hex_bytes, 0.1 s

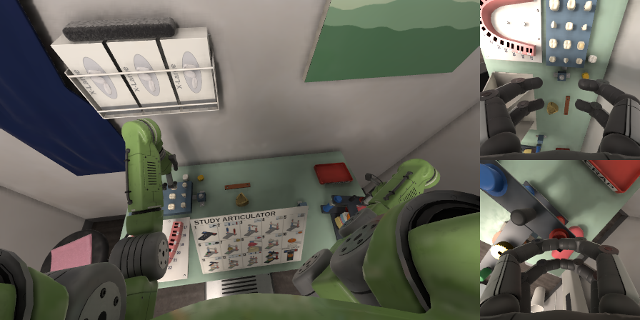R 553 725 272, 0 100 0, 75 0 66, 0, tips 18 -7 129, 18 5 129, -18 5 131, -18 -6 131. L -269 609 331, 0 100 0, -16 0 99, 49, tips 18 32 130, 18 -32 131, -18 -32 130, -18 32 131. Base. Head -7 56. Camera 1675, 0 83 56, 100 0 0

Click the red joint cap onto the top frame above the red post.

8007F781A800800800FFF80081A7E28007DA7D68007E27D780081E7D78047FC7FF8008008009D7800800800800800800800800800800800800800800800800800
